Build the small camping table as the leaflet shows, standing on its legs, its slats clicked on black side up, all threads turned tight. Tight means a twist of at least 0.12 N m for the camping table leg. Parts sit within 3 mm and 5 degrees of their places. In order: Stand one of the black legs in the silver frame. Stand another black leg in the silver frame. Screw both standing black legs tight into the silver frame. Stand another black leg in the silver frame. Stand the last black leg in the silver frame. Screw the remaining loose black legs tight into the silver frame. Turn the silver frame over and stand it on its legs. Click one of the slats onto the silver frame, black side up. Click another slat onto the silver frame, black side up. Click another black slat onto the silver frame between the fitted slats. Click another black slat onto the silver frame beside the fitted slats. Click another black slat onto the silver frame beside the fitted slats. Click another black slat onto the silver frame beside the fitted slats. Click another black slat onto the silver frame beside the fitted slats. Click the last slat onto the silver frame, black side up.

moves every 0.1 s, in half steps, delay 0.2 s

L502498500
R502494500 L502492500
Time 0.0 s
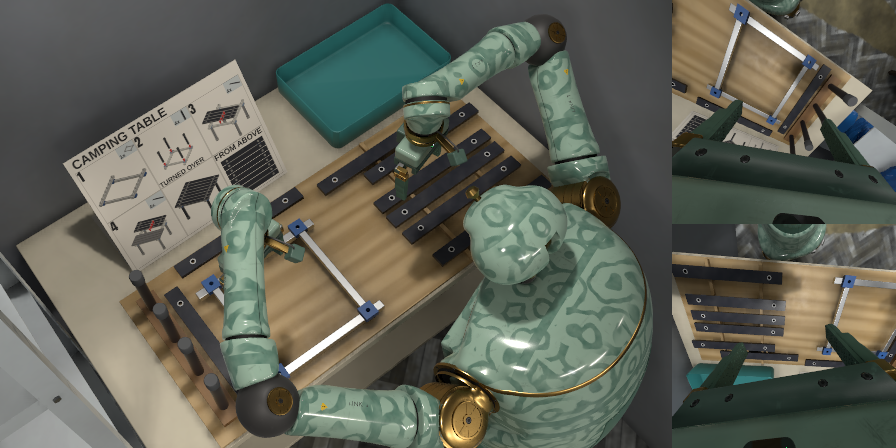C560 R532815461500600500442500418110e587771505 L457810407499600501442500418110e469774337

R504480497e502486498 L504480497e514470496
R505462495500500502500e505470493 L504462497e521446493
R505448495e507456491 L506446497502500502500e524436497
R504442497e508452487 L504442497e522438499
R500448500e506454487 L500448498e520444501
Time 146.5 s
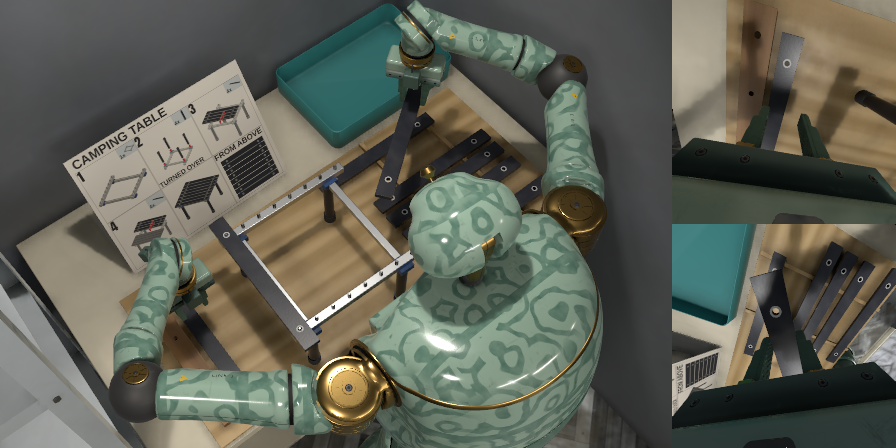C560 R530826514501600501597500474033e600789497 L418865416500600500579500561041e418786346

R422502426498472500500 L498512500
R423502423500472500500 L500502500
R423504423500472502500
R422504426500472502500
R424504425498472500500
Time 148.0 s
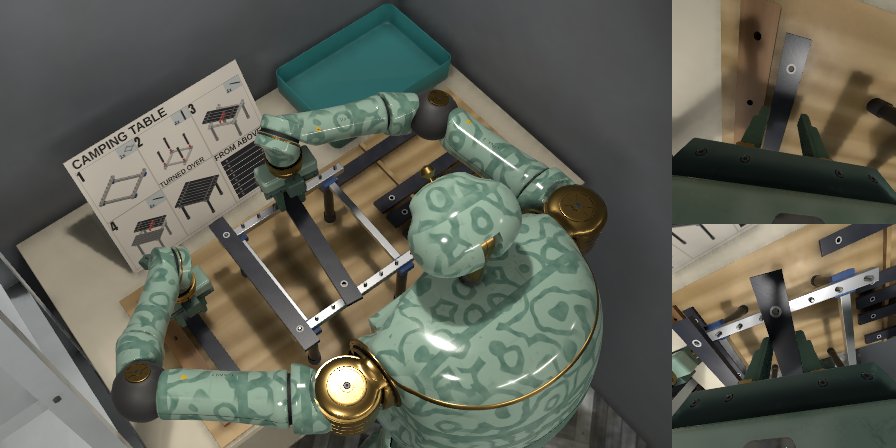C560 R470830456501600500587499549033e538787475 L416871416500600501579500561041e418789347

R470500472500492502500
R488500487
hold
R500498500498500500500
hold
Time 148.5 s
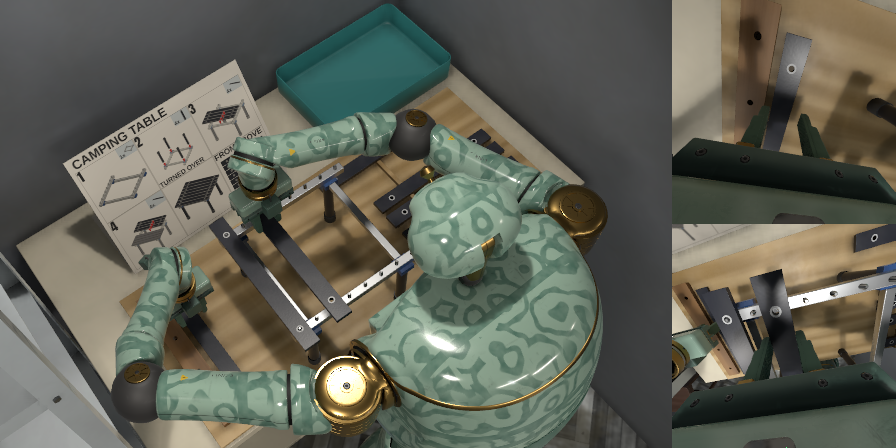C560 R458830445500600501580500560033e527785463 L416871416500600501579500561041e418789347

hold
R502500500
hold
R504500499
R506500499
hold
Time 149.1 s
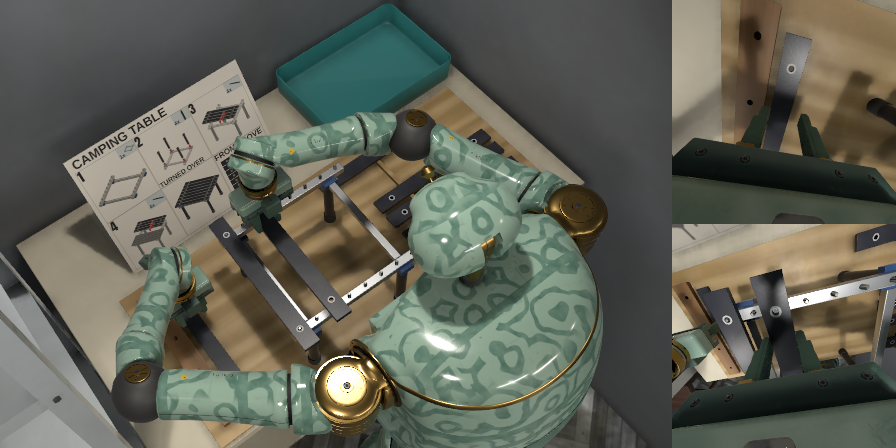C560 R458830445500600500580500560033e527785463 L416871416500600501579499561041e418789347

hold
hold
R502506498 L500506500
R504514497 L500514500
R504514499 L500520500
R502510500 L500520500
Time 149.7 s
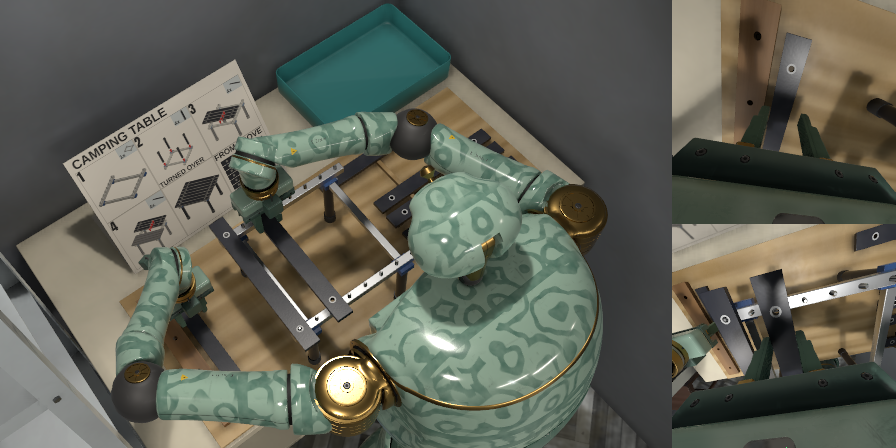C560 R459831445500600500580500560033e528786464 L416871416500600501579499561041e418789347

R502508500 L502518500
R502506500 L502514500
R500506500 L502512500
R500508498500502500511 L500508500
L500504500
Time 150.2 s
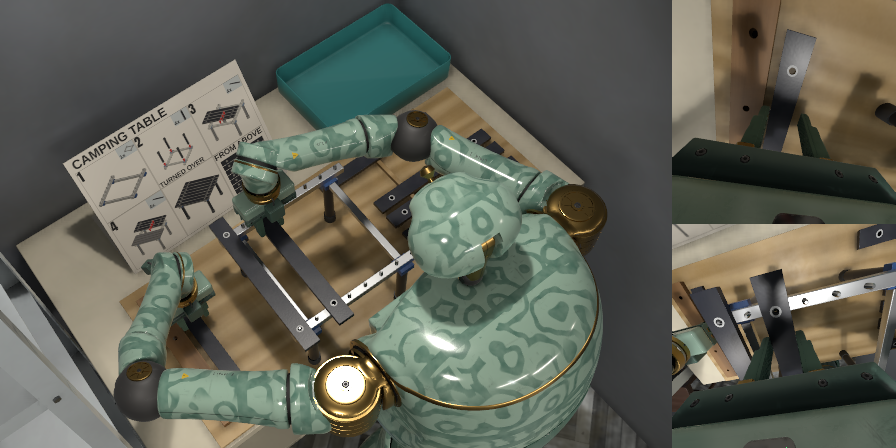C560 R459834445500600500580500560033e528788465 L416876416500600501579499561041e419792348

R502500500
hold
R504498497
R517492478e505508507
R532486455500500500463
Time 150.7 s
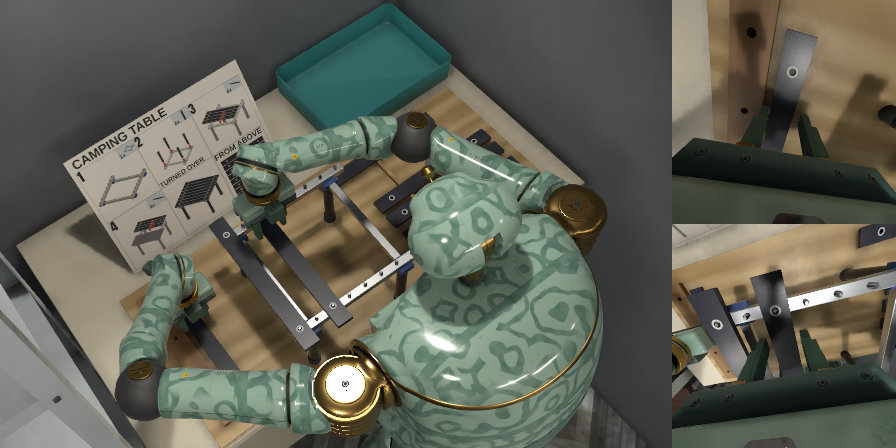C560 R459835445500600500581500559044e528789464 L416878416500600501579499561041e419793349

R543488442
R545496442
R534506455
R519514475
R507522491
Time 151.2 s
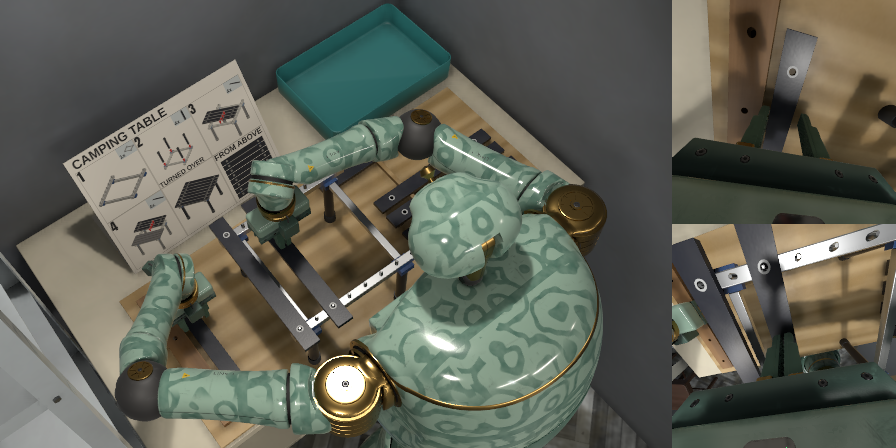C560 R466833435500600500581500559004e530790467 L416878416500600501579499561041e419793349

R502528498
R502528498
hold
hold
hold
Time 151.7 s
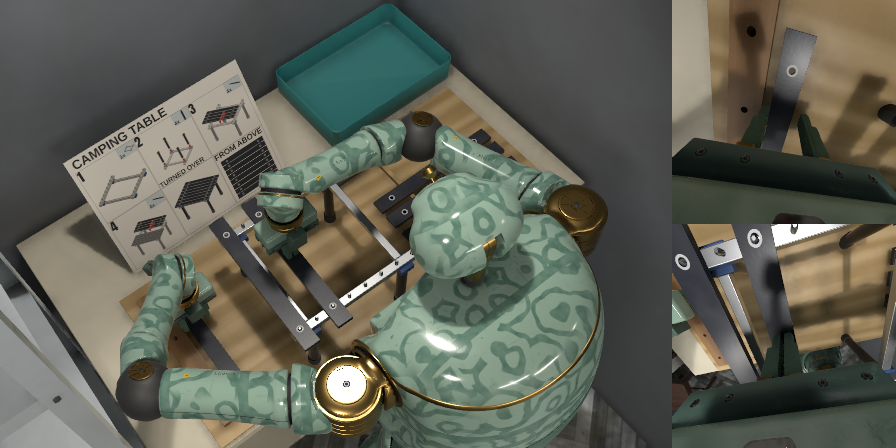C560 R469835431499600500581501559004e531792468 L417878416500600501579500561041e419793349

hold
hold
L498500500
hold
L498500500
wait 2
R502500498 L498506500
R504480503500500498540 L498512500
R520474530500510500540 L500512500e501498506
R538482562500522500540 L502510498
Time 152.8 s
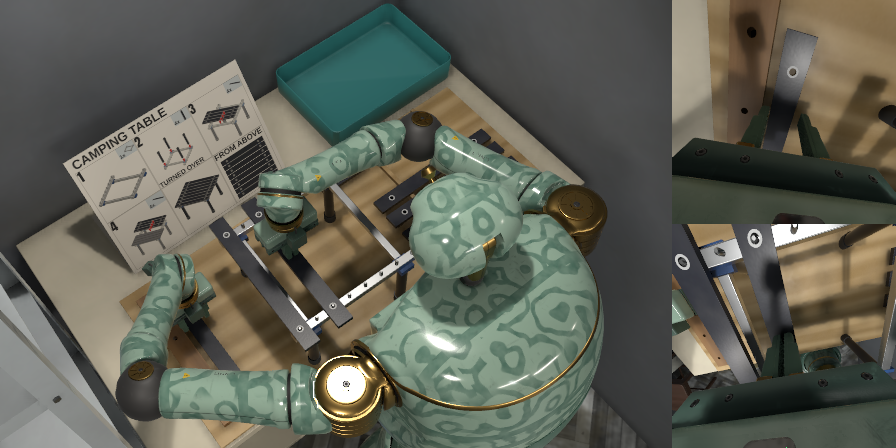C560 R470835431500600500581500559004e531792468 L416879416500600501579499561041e419793349

R551494584498530500500e560512561 L500510498
R554498592498532500500e569514562 L500508500500500500479
R557496595500534498500e572508557 L500504500
R559494595502536498500e575506551 L502494498500500500467
R559496595502536500500e574504545 L502466498
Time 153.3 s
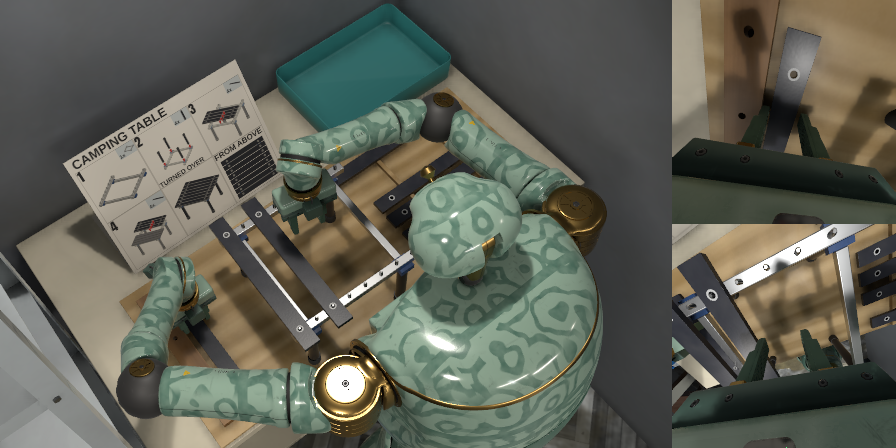C560 R479832447499600499591501542046e542792480 L416881416500600501579500561033e419794350

R559496595500534500500 L500430500
R559496595500534498500 L500404502
R559496595500534498500 L502392502
R557498593500534500500 L504390501
R557500593500534500500 L506390503
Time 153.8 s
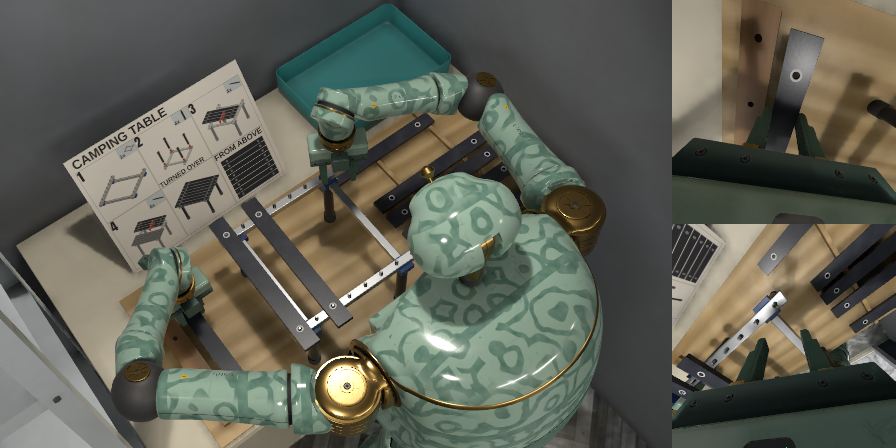C560 R495831473500600500599500511046e563793491 L416868416499600502579500561033e418788347

R559508595502536498500 L515390508
R556518591502536498500 L528396514498502500500
R552532586500538500500 L548410528e509452523
R549544578500538500500 L568426540e511454539
R544556571502538500500 L583452546
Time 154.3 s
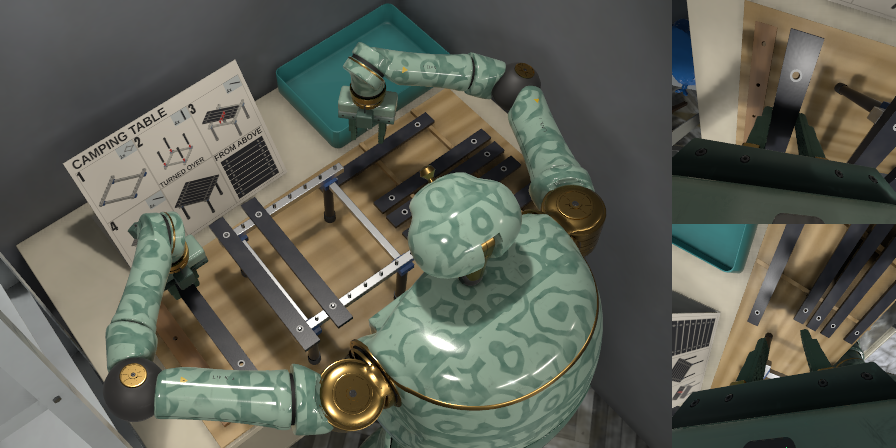C560 R508832496500600500598500482046e580793496 L418842417499600501579500561033e419776344

R539566564502540500500 L589474551500502498500
R536574558502540500500 L594494552
R533580554502538498500 L591504549
R533584554500538500500 L576508540
R531580552500538500500 L555506531
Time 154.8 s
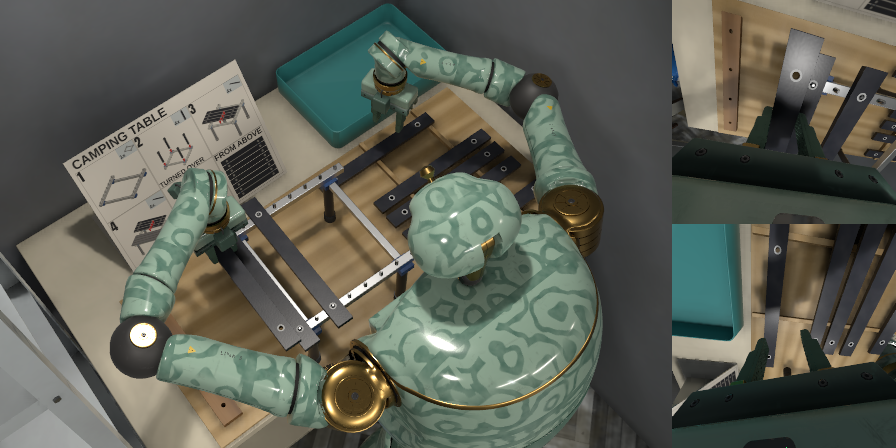C560 R520846516500600499585500448046e589802496 L438828429499600501580500560033e423768359

R528566541502532500500 L530504516
R520550530502522500500 L513502506
R510528515502512500500 L504500499
R503510506
R500500502500502500500
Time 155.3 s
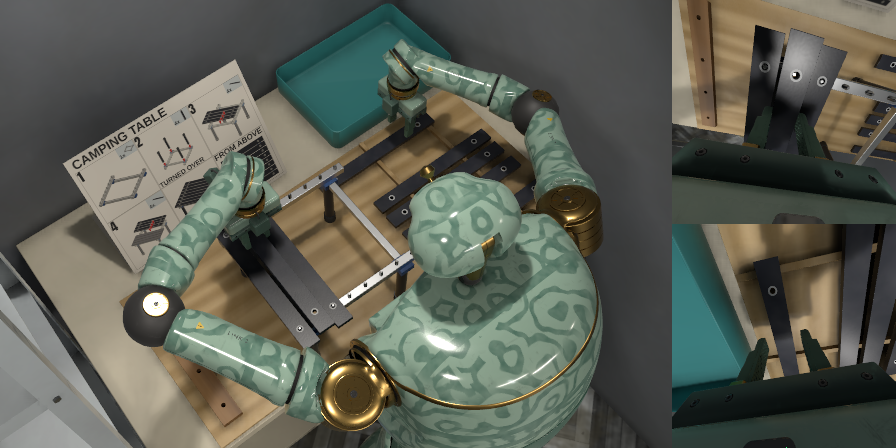C560 R528867530500600499563499423046e591812494 L453830437500600501580500560033e425768369

hold
hold
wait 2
R500498498
R497498496 L502498498
hold
